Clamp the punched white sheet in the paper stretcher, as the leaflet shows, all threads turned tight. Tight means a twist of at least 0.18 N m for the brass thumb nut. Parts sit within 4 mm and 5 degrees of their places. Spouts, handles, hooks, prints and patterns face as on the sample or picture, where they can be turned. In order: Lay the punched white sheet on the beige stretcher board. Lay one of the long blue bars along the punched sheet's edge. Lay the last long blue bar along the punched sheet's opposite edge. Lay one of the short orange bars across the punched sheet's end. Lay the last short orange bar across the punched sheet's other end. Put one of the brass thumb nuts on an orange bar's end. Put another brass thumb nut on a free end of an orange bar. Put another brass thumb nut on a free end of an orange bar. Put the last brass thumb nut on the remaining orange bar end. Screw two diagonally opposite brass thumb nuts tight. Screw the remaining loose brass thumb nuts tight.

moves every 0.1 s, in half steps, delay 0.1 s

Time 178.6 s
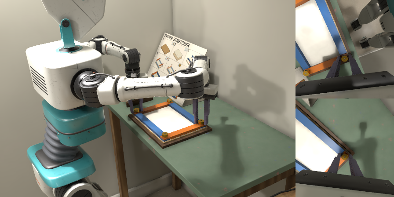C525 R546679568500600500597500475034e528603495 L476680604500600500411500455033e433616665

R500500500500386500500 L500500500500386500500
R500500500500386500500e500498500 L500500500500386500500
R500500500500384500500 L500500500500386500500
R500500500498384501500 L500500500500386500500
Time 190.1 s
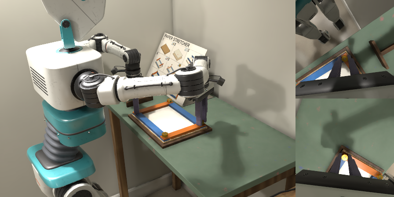C525 R547680568500600500427500431025e528601496 L476680604500600500508500600024e433613666

R498500501500526500500 L500500500500526500500
hold
hold
R500500500
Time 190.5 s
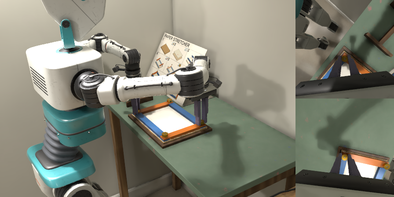C525 R546680568500600500416500445024e528601496 L476680604500600500525500597024e433613666

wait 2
R500500500500530500500
R500500500500554500500
R500500500500540500500
R500500500500516500500
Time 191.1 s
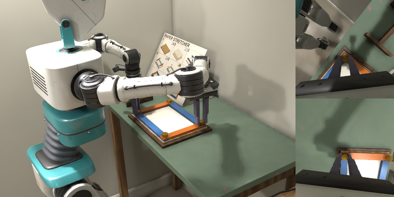C525 R546680568500600500406500467025e528601496 L476680604500600500525500597024e433613666

hold
hold
R500500500500530500500
R500500500500554500500
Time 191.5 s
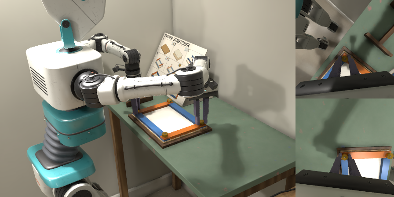C525 R546680568500600500403500477026e528601496 L476680604500600500525500597024e433613666

R500500500500540500500
hold
hold
R500500500500500500510
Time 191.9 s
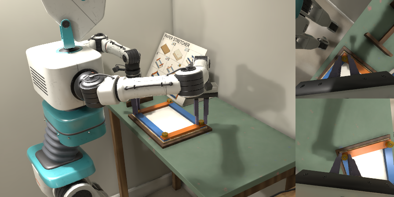C525 R546680568500600500400500494025e528601496 L476680604500600500525500597024e433613666

R500500500500500500508
hold
hold
hold
hold
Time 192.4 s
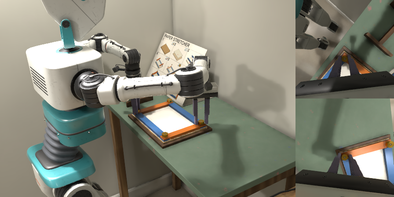C525 R546680568500600500400500494033e528601496 L476680604500600500525500597024e433613666

R500500500500494500500e499492498
R500500500500462500500
R501500502500428500500
R500502500500404500500
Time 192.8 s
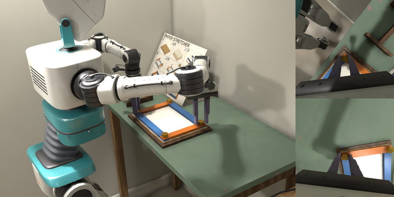C525 R546680568500600500406500466033e528601496 L476680604500600500525500597024e433612666

R500500500500390500500
R500500500500386500500
R500500500500386500500e500500500
R500500500500384500500
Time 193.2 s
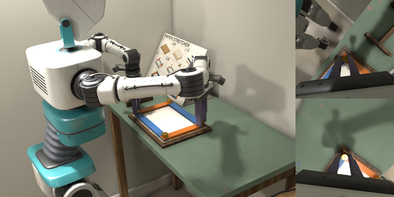C525 R546680568500600500463500407033e528602496 L476680604500600500525500597024e433613666

R500500500500384500500
R500500500500384500500
R500500500500386500500
R500500500500396500500e500498500
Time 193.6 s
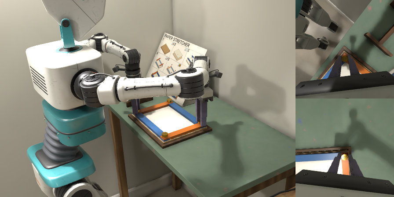C525 R546680568500600500548500412033e528603496 L476680604500600500525500597024e433613666

R500500500500412500485
R500498500500448500500
R500500500
R500500500500498500500
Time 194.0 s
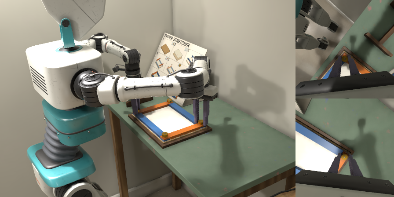C525 R546680568500600500580500440025e528603496 L476680604500600500525500597024e433612666

R502500499500500500500
hold
R502500499500504500492
R502500499500530500500
R502500499500560500500
R502500499500578500500
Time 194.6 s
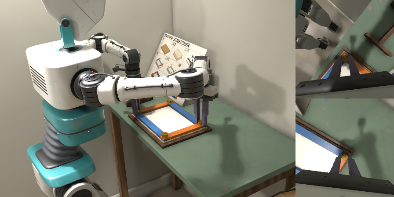C525 R546680568500600500570500429025e528603496 L476680604500600500525500597024e433612666

R502500499500584500500
R502500499499582498504e500490504
R501500497499576498500
R499500498500572500500
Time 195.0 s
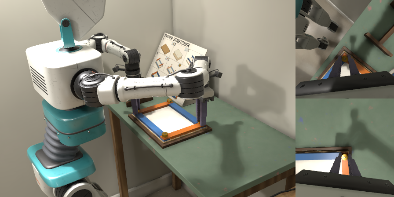C525 R547680568500600500518500402026e528602496 L476680604500600500525500597024e433613666

R499500498500570500500
R500500500498570501500
R499500498498568501500
R500500500500570500500
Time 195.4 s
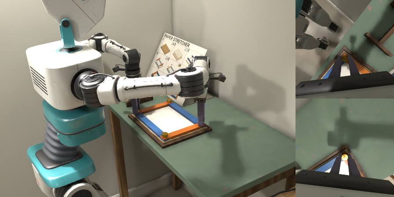C525 R546680568500600500466500406025e528602496 L476680604500600500525500597024e433613666

R500500500500572500500
R500500500500570500490
R500500500500564500500e499494498
R500500500500540500500
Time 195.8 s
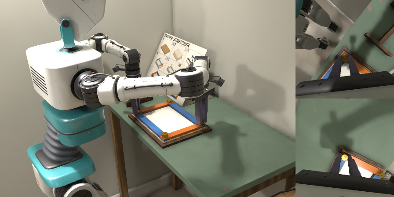C525 R547680568500600500423500436025e528601496 L476680604500600500525500597024e433613666

R500500500500514500504
hold
hold
R500500500500500500504
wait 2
R499500503500530500500
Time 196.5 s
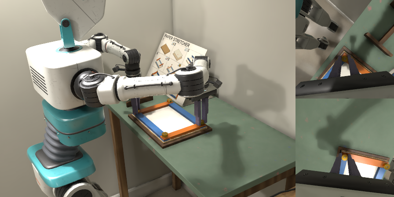C525 R547680568500600500416500445024e528601496 L476680604500600500525500597024e433612666

R499500503500554500500
R500500500500540500504
R502500499500516500500
hold
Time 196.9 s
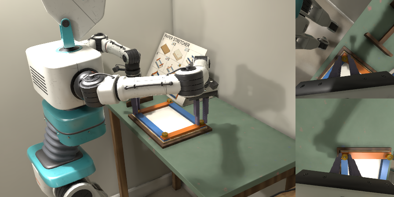C525 R546680568500600500405500467025e528601496 L476680604500600500525500597024e433612666

hold
hold
hold
R502500499500502500513 L500500500500502500514
hold
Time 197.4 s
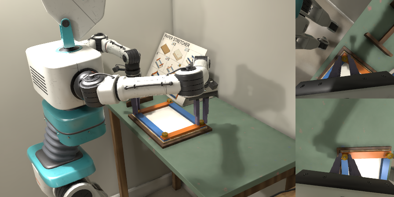C525 R546680568500600500405500468035e528601496 L476680604500600500525500597024e433612666

hold
hold
hold
hold
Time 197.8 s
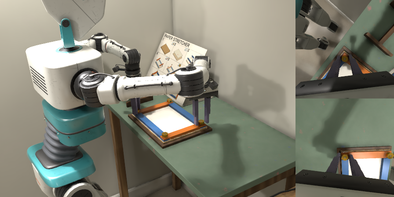C525 R547680568500600500405500469038e528601496 L476680604500600500526500597038e433612666

hold
hold
R498482501 L500484500
R499462498 L500464500
R505438491 L500440500
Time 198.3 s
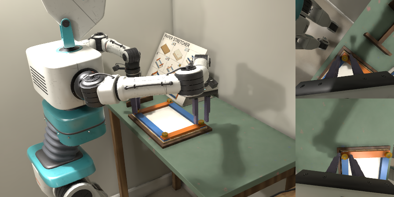C525 R546676568500600500405500469038e528600496 L476676604500600500526500597038e433611666

R510422482 L501422502
R515412474e489464476 L500412500
R517412468e488462479 L500412500
R513430475 L500430500
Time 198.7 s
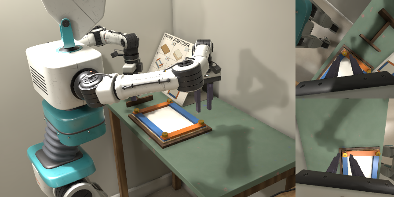C525 R549657563500600500405500469038e526592491 L476658604501600500526500597038e433601665

R508456483 L500454500
R505480491 L500478500501500502500
R501494497
L500500500
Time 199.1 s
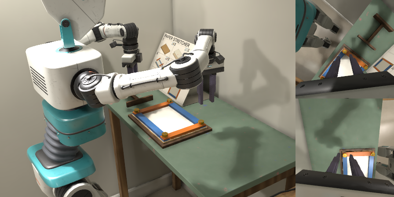C525 R550651560500600500405500469038e525590490 L476651604500600500526500597038e433598664

L500500500
hold
hold
hold
